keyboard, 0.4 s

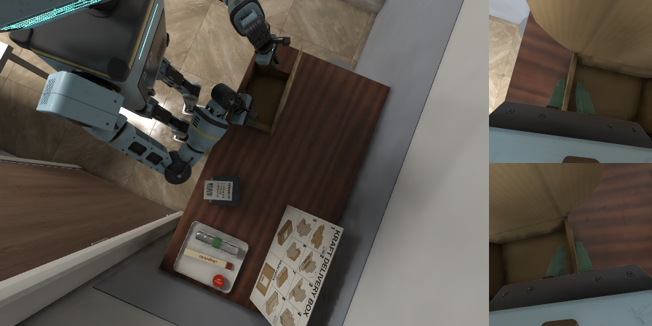R 45 1021 264, 53 83 -18, -32 0 -95, 22. L 131 1020 495, 42 90 -13, -33 1 -94, 22. Base. Camera 1127, 0 100 9, 100 0 0

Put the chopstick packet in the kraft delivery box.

R> a12 r7 s36 z30 L> d1 r7 w8 k3 q2 j1
